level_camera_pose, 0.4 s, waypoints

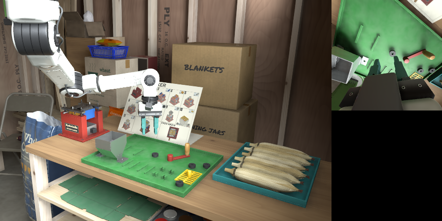R -61 426 1185, -1 100 0, 98 1 18, 40. Base. Camera 544, 0 27 96, 100 -2 0
R485606546499600500598501518040 B500500500

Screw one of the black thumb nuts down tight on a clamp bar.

R491621543500600500597500523040
